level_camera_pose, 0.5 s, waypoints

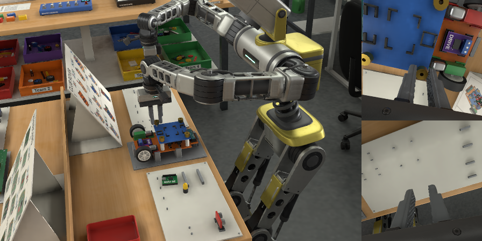R -156 797 1674, 0 100 0, -14 0 99, 23. L -127 852 1390, 0 100 0, -97 0 -24, 18. Base. Camera 948, -2 53 85, 100 5 0
R461699668500600500486500599023 L468713598500600500403500476018 B500500500

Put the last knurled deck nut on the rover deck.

L468715598500600500401500486000
